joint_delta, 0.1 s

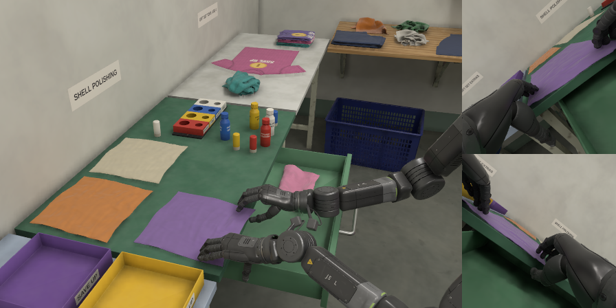R joints 26 8 -40 79 -53 -32 75, 623 -50 774, 70 7 -71, 70 7 71, 33, tips 15 29 124, 21 79 126, 4 74 127, -12 72 121, -27 67 109. L joints 31 20 -35 85 -2 -42 38, 626 149 768, 43 -5 -90, -90 9 -43, 96, tips 15 12 123, 21 -106 124, 4 -106 125, -12 -107 122, -28 -103 103. Torso joints 269. Base. Camera 357 923 1553, 27 -82 -50, -95 -30 -1

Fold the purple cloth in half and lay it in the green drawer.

R501504497514522490482497t500501500i500495500m500498499r500499500l500503500 L501500499499503498500500t500500501i500500500m500505501r500500500l500499499 B500500500
